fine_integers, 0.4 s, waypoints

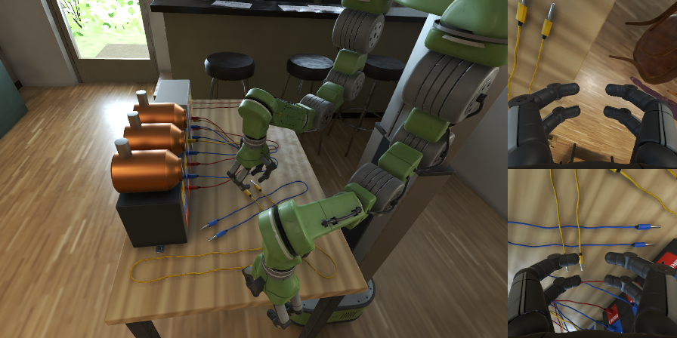R 422 63 125, 1 -3 -100, 86 50 0, 33, tips 18 -24 130, 18 25 130, -18 25 130, -18 -25 130. L 420 400 99, 0 0 -100, -49 87 0, 34, tips 18 25 131, 18 -25 131, -18 -25 130, -18 25 131. Base. Camera 519 620 672, -14 -74 -66, -99 13 6
42239,6339,12467,15528,26998,-273,3278,1809,-2421,13048,1842,2457,13045,-1842,2474,13036,-1842,-2461,13040,42021,40043,9912,7906,-30390,1,3354,1825,2450,13101,1842,-2504,13063,-1842,-2474,13042,-1842,2457,13075,0,0,0

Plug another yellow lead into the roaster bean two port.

36695,2785,5403,15527,26999,-283,3307,1808,-2409,13046,1842,2524,13068,-1842,2542,13050,-1842,-2495,13054,41978,40054,9924,7905,-30391,3,3325,1826,2441,13099,1842,-2560,13096,-1842,-2481,13043,-1842,2438,13071,0,-4,1
